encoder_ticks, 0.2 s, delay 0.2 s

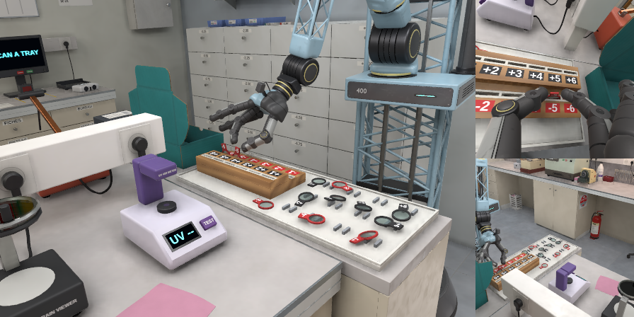R joints 2 32 -19 140 -7 -41 85, 637 -212 95, 70 -28 -65, -15 -96 25, 24, tips 0 -25 176, 30 118 163, 0 22 178, -30 119 162. Torso joints 597. Camera 1427 468 430, -70 -62 -35, -65 76 -5
2076,2413,1834,3646,1973,1586,3019,24,0,-25,176,30,118,163,0,22,178,-30,119,162,597

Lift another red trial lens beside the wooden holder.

1948,2360,1802,3582,2025,1819,2889,32,0,-29,176,30,124,157,0,26,178,-30,124,158,596
